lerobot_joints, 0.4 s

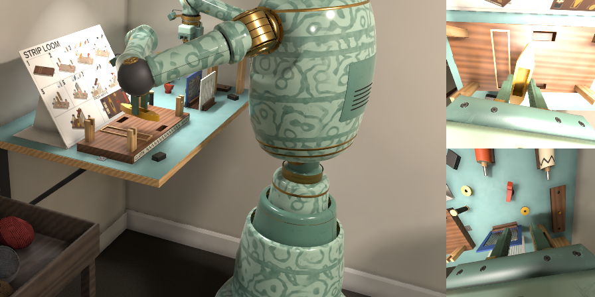R joints 74 19 -52 75 113 -142 -97, 579 -150 146, 0 -1 -100, 26 -97 0, 41. L joints 63 59 -62 119 110 -116 97, 425 274 96, 1 0 -100, 6 -100 0, 31. Torso joints 288. Base. Camera -742 1544 741, 51 -76 -40, -81 -58 7
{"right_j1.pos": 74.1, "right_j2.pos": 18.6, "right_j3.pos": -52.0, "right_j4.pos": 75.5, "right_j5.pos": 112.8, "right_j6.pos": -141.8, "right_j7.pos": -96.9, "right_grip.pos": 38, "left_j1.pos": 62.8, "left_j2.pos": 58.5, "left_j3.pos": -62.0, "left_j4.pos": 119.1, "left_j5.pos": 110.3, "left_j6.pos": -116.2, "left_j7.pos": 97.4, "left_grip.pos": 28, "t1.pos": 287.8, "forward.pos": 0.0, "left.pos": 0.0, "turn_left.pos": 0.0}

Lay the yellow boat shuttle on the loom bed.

{"right_j1.pos": 74.1, "right_j2.pos": 18.7, "right_j3.pos": -52.0, "right_j4.pos": 75.5, "right_j5.pos": 112.8, "right_j6.pos": -141.8, "right_j7.pos": -96.9, "right_grip.pos": 38, "left_j1.pos": 56.8, "left_j2.pos": 63.6, "left_j3.pos": -60.0, "left_j4.pos": 113.5, "left_j5.pos": 104.8, "left_j6.pos": -107.8, "left_j7.pos": 94.0, "left_grip.pos": 0, "t1.pos": 287.9, "forward.pos": 0.0, "left.pos": 0.0, "turn_left.pos": 0.0}
